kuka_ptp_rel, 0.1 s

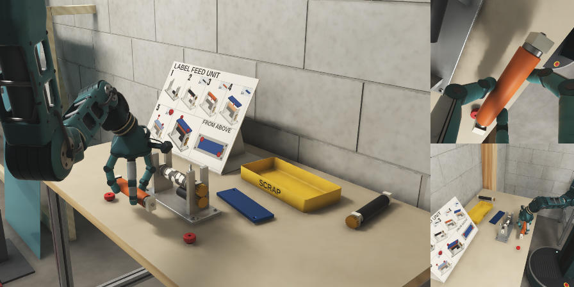R joints -29 2 100 -28 -73 -135, 419 130 76, -1 0 -100, -96 26 1, 56, tips 0 -19 154, 39 23 152, -39 23 153. Torso joints 811. Base. Camera -297 -622 552, 77 55 -33, 58 -81 0

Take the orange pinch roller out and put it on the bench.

PTP_REL {A1 -0.79, A2 -0.64, A3 -2.43, A4 -0.91, A5 2.29, A6 2.32}
GRIP(41.2)
